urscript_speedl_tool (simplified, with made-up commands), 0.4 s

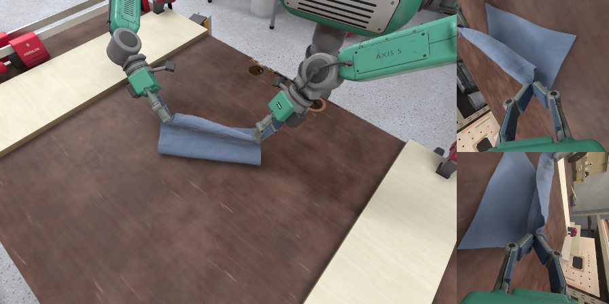R -154 548 485, 52 52 -67, -6 -77 -64, 3. L 89 546 428, -55 83 -14, 73 55 40, 3. Base. Camera 1386, 2 82 57, 100 -2 0

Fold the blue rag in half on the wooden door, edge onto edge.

right: speedl(in_tool([0.004, -0.123, -0.016, -0.02, 0.33, -0.81]), a=5)
right: rq_move(252)
left: speedl(in_tool([0.059, 0.099, 0.052, 0.39, 0.48, 0.72]), a=5)
left: rq_move(255)
set_base([0.000, 0.000, 0.000])
